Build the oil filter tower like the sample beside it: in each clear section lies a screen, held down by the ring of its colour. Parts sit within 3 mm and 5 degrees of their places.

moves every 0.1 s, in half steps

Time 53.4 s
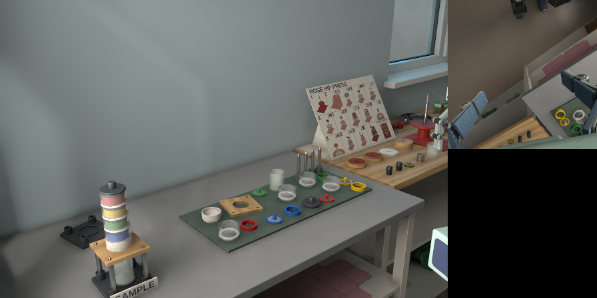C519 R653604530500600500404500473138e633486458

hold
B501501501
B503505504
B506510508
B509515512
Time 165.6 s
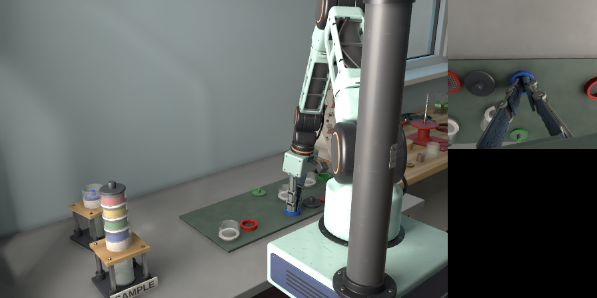C519 R547656553489599509437500422015e561513499

hold
R496476498
R487450499
R457436493
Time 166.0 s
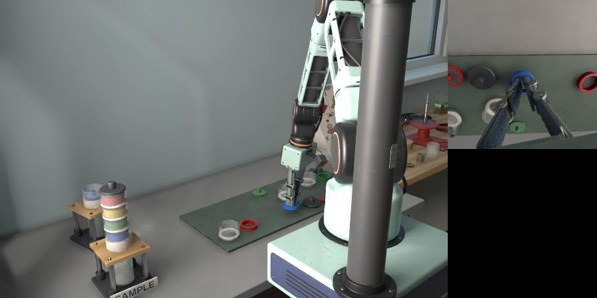C519 R545651553489599509437500422015e560509496

R427438486
R406444483
R402450483
R402452483
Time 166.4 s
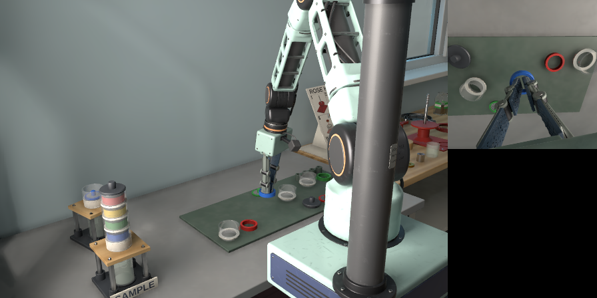C519 R524637549489599509437500422015e549501488

R402450483
R400452482e446482464
R402454483
R402454483
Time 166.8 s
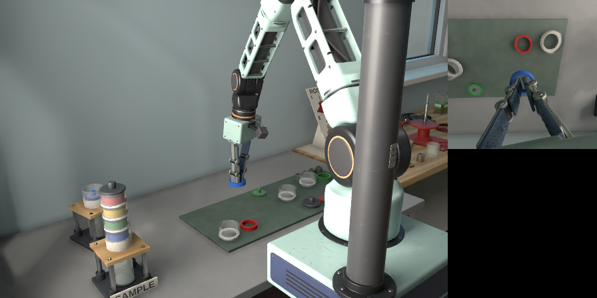C519 R502626545489599509437500422015e538497480

R400456482
R398460483
R396464482
R394468482
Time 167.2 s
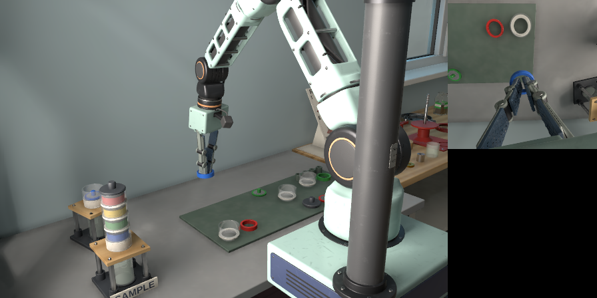C519 R480618541489599509437500422015e528497475

R396474482
R394482482
R392486481502502501500
R390492480
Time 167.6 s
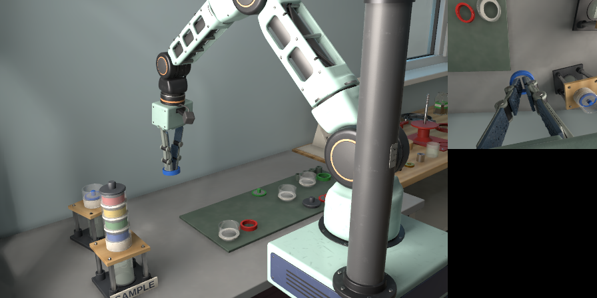C519 R456614537490599509437500423015e518501473

R389496482
R389498482
R389500482
R390500480
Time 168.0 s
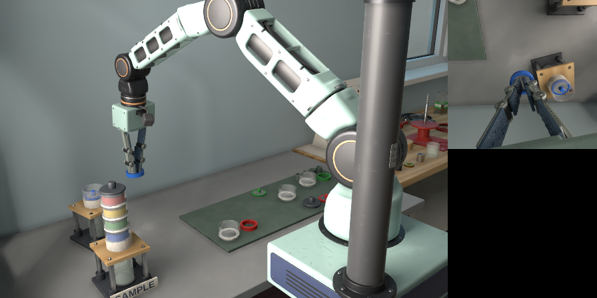C519 R432613532490599509437500423015e504511473

R392500481
R389500482
R396502482
R424512487
